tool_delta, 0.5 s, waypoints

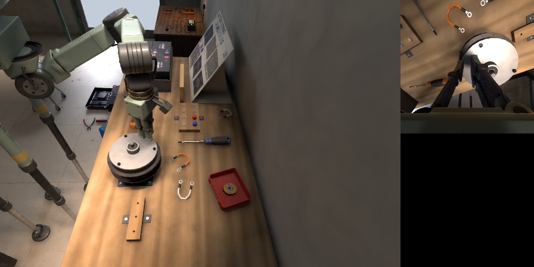R -130 499 464, 0 100 0, -38 0 -92, 15. Camera 636, 5 73 68, 100 -7 0

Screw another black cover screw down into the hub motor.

R526523501500501372500
